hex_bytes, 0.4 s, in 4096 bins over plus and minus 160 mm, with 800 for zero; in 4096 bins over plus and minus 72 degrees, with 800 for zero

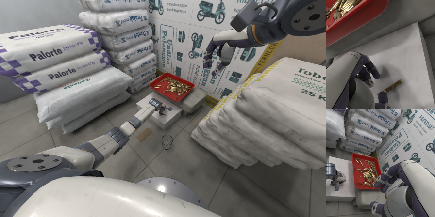R 160 177 341, -7 98 19, -31 -20 93, 25, tips 15 27 124, 23 67 125, 6 67 125, -10 40 66, -21 39 60. L -4 708 592, 0 100 0, -34 0 -94, 15, tips 17 -25 106, 17 -68 107, 7 -44 73, -10 -41 63, -22 -40 57. Base. Head 18 48. Camera 827, 0 74 67, 100 0 0

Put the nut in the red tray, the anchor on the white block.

800800800800800800BD48008008008008008008008008008008008008008008007FE97D48D800800800D75800800800800800800800800800800800816800800800800800800800800
